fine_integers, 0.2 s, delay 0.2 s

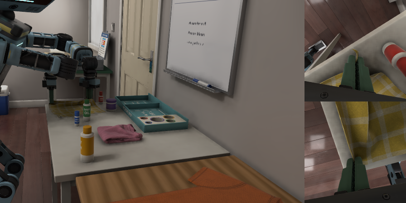R 293 125 806, 0 -8 -100, 10 -99 8, 2. L 499 154 807, 0 -1 -100, 77 -64 0, 3. Base. Camera 390 -1451 1248, 28 92 -26, 96 -27 7
29325,12511,80627,30532,1575,-55,210,49926,15374,80663,28411,13243,-57,334,0,0,0

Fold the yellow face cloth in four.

29243,12867,80297,30409,1567,-33,519,49871,15660,80263,28226,13457,11,0,-2,9,1
